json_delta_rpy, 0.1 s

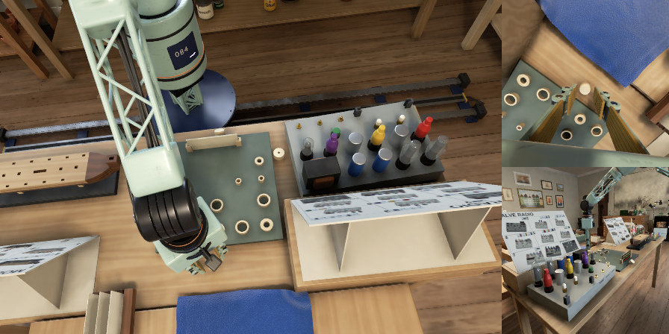R 859 -449 59, 0 0 -100, -14 -99 0, 44. Base. Camera 1109 -458 880, -39 27 -88, 68 73 -8

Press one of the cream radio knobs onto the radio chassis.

{"arm": {"position": {"x": -0.3, "y": 0.4, "z": -4.0}}}
